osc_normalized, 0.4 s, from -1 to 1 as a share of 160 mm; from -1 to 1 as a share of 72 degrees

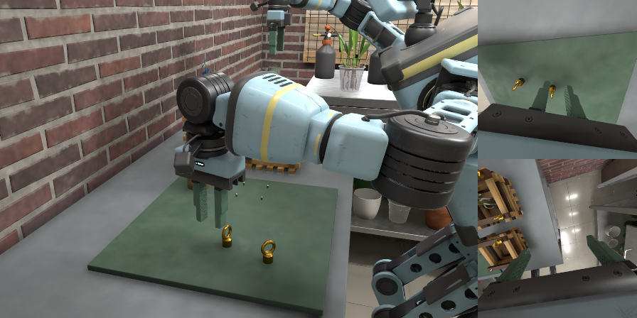R 533 -284 287, 0 0 -100, 0 -100 0, 110. L 474 502 90, 0 -1 -100, 96 -29 0, 30. Base. Camera 253 1066 433, 27 -89 -36, -96 -29 0

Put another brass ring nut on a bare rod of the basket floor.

[0.000, 0.000, 0.000, 0.000, 0.000, 0.000, -1.00, 0.000, 0.052, -0.124, 0.001, -0.003, 0.021, 0.46, 0.000, 0.000, 0.000]
